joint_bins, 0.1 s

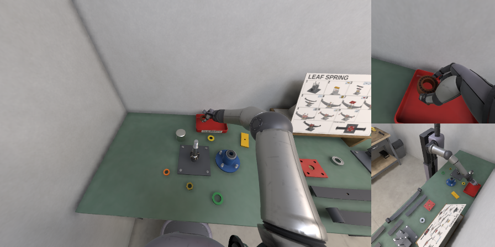R joints 106 9 17 63 75 -5 -59, 690 -75 69, 13 51 -85, 97 -25 0, 29, tips 13 11 105, 12 66 105, 5 38 52, -9 36 47. Torso joints 835. Base. Head 4 49. Camera 130 4 645, 66 5 -75, 7 -100 0

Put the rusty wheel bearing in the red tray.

121 130 134 123 127 130 123 43 128 128 128 128 128 128 128 128 128 128 128 128 128 128 128 128 128 128
